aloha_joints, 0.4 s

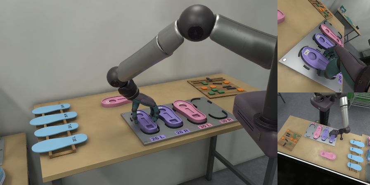R joints -83 69 -25 63 -1 78 137, 313 460 32, 0 0 -100, 37 -93 0, 53, tips 15 13 124, 20 82 125, 4 79 126, -12 78 121, -28 77 109. Torso joints 749. Base. Camera -622 520 555, 92 -4 -40, -5 -100 -1
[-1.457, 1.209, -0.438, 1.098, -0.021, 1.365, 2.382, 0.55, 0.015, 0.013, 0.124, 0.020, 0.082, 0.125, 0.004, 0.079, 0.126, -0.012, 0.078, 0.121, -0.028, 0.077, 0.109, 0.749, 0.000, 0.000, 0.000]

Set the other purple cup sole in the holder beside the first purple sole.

[-1.457, 1.210, -0.438, 1.098, -0.021, 1.364, 2.383, 0.78, 0.015, -0.001, 0.124, 0.020, 0.095, 0.125, 0.004, 0.093, 0.126, -0.012, 0.093, 0.121, -0.027, 0.091, 0.108, 0.749, 0.000, 0.000, 0.000]
